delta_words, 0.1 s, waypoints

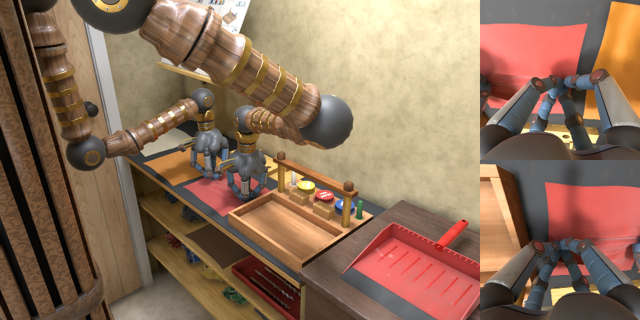R -16 711 1125, -5 100 7, 11 -7 99, 1, tips 0 -8 179, 11 0 179, -1 12 180, -12 4 179. L -131 708 1274, 7 100 -6, -99 7 11, 12, tips 0 25 174, 10 7 178, 6 -7 178, -3 4 180. Base. Camera 1531, -2 46 89, 100 5 0

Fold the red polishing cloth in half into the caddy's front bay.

R right 1 up 14 near 1 tipaway 0 close 1t500518488i472500481m501471481r526496482 L left 2 up 11 near 1 tipnear 1 tipleft 1 close 12t500493496i473493483m494527482r530496480 B500500500
